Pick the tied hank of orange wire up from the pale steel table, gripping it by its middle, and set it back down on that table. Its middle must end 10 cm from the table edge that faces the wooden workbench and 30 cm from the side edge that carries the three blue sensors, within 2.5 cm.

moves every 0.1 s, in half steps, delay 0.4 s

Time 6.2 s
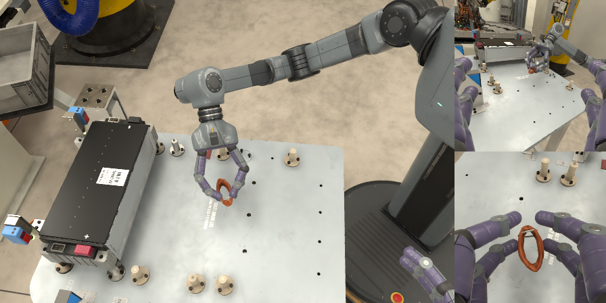C554 R485702364512567427401500483009t522484673i522512672m478525675r478475675e544705480 L552662288428507570569488572151t522588676i522412676m478412676r478588676e676712291

R576488456502510500500t500491503i500512505m500496499r500504499e514514499
R586494452502512500500t500491503i500513504m500497499r500503499e514516495
R591498450500512500500t500499500i500501500m500488496r500512496e514516495
R589504450500512500500t500509496i500488494m500480492r500521492e512514491
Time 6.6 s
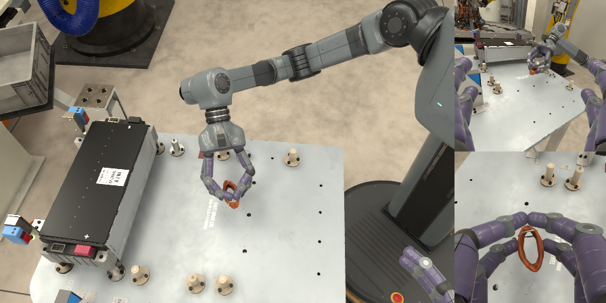C554 R494700359510567427401500486000t522488672i522506670m478524675r478475675e545706481 L552662288429507570569488572151t522588676i522412676m478412676r478588676e676712291

R580510454502512500500t500510496i500486494m500480493e511514489
R574516460500510500500t500506498i500492497e511514487
R564522465500508498500t500502500r500520493e513516489
R551530470500506498500t500497501i500504502m500487496r500514496e514516491
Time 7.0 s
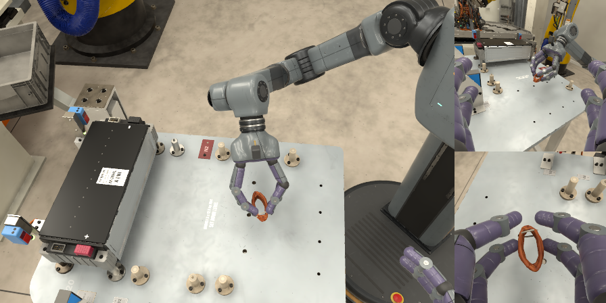C554 R513700348502568427400500496007t522485672i522511671m478525675r478475675e548709479 L552661288429507570569488572151t522588676i522412676m478412676r478588676e676712291

R537536480500504500500t500491503i500512504m500496499r500504499e518514499
R525540487t500491504i500513505m500497500r500503500e520512505
R514536495t500499501i500501501m500489497r500512497
R506530498t500509496i500488495m500480493r500521492
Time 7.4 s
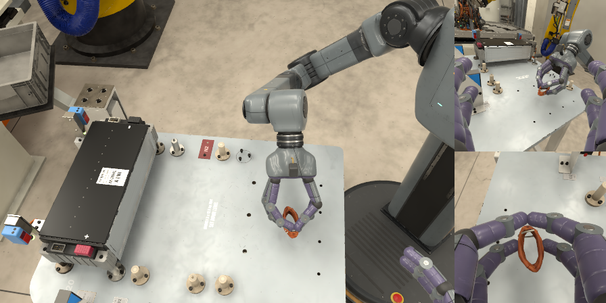C554 R526704340498569428400500503000t522489671i522505669m478524674r478475675e551712477 L552662288429507570569488572151t522588676i522412676m478412676r478588676e676712291

R500524500i500486494m500480493
R500516500m500480493
Ri500497499
Rt500497502i500504502m500486496r500513496
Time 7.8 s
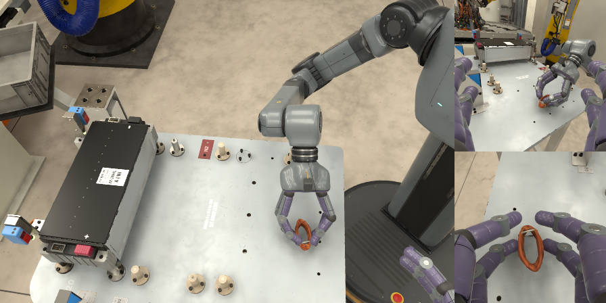C554 R531712338497569428400500504012t522482674i522514673m478525675r478475675e555714478 L552661288428507570569488572151t522588676i522412676m478412676r478588676e676712291

Rt500491504i500513505m500496499r500503499
Rt500491504i500513505m500497500r500502500
Rt500499500i500502501m500489497r500511497
Rt500501499i500499499m500490497r500509497
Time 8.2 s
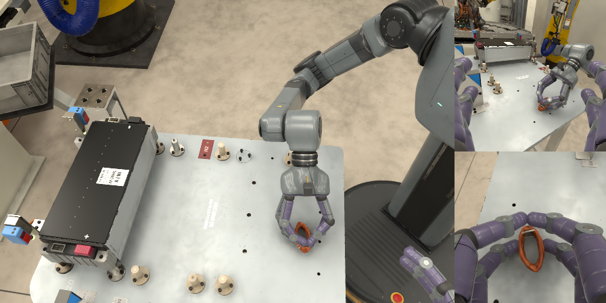C554 R531715338497569427400500504000t522488671i522505670m478525675r478476675e555714479 L552661288428507570569488572151t522588676i522412676m478412676r478588676e676712291

Rt500495500i500506501m500498499r500502499
Rt500487502i500516503m500505500r500494501
Rt500487502i500518503m500507501r500493501
Rm500507501r500492501
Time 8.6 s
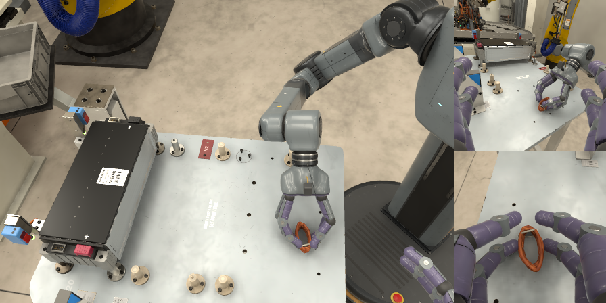C554 R531715338497569428400500504013t522482674i522514673m478525675r478475675e555714479 L552662288428507570569488572151t522588676i522412676m478412676r478588676e676712291

Rm500504501r500496501
Ri500502500m500501500r500499500
Rt500498500i500501500m500501500r500499500
R500494504t500490500i500509500m500509500r500491500
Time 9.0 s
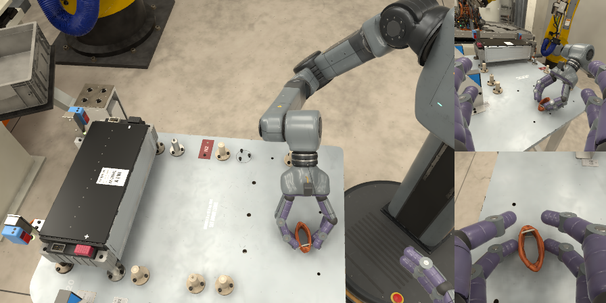C554 R531715338497569428400500504040t522470675i522529676m478530676r478470676e555714479 L552662288428507570569488572151t522588676i522412676m478412676r478588676e676712291

R500484508t500482500i500518500m500517500r500483500
R499472514t500481500i500520500m500520500r500480500
R501460520e494492504
R503448530e492490508
R502436540t500498500e487484513
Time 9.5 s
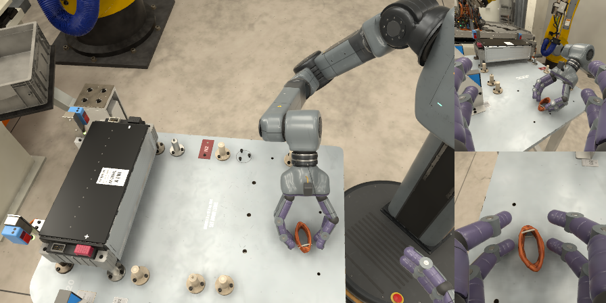C554 R531714338497569428400500504056t522462676i522537676m478537676r478462676e555714480 L552662288428507570569488572151t522588676i522412676m478412676r478588676e676712291

R502432544e485480515
R502434544e485480513
R502444540e487484511
R500454532e492488510
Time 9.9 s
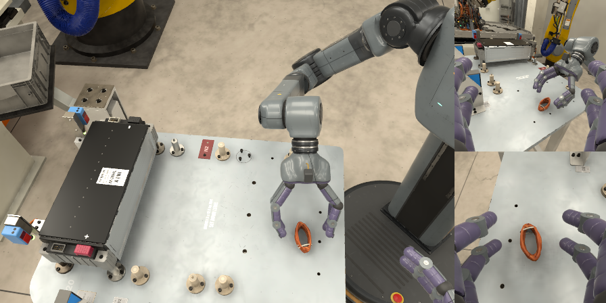C554 R531704344497569427400500504088t522446676i522554676m478554676r478446676e553711482 L552662288428507570569488572151t522588676i522412676m478412676r478588676e676712291

R501466524
R501478516
R500488510
hold
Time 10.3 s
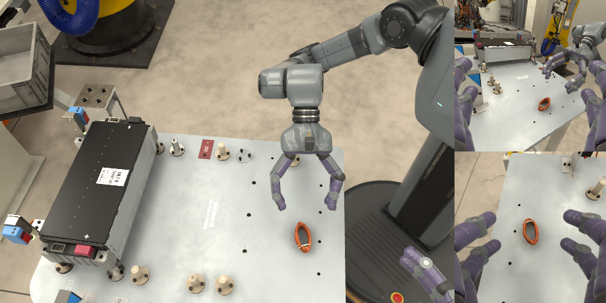C554 R532689354497569427400500504089t522446676i522554676m478554676r478445676e551708485 L552661288429507570569488572151t522588676i522412676m478412676r478588676e676712291

hold
hold
hold
hold
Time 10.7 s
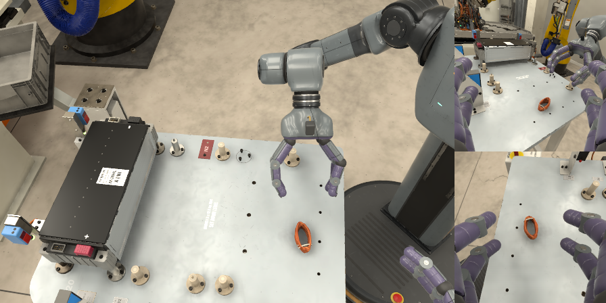C554 R532686356497569428400500504089t522446676i522554676m478554676r478445676e550707486 L552662288428507570569488572151t522588676i522412676m478412676r478588676e676712291

hold
hold
hold
hold
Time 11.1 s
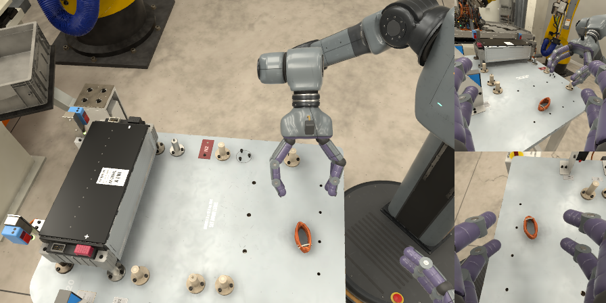C554 R532686356497569428400500504089t522446676i522554676m478554676r478445676e550707486 L552662288428507570569488572151t522588676i522412676m478412676r478588676e676712291

hold
hold
hold
hold
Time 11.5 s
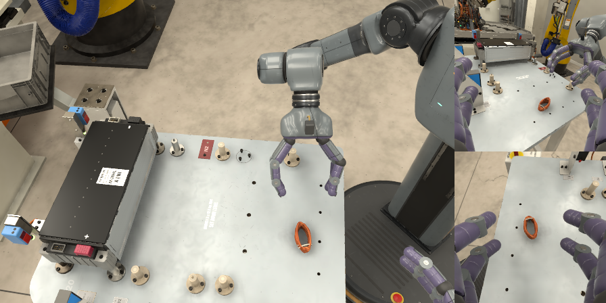C554 R532686356497569428400500504089t522446676i522554676m478554676r478445676e550707486 L552662288428507570569488572151t522588676i522412676m478412676r478588676e676712291

done
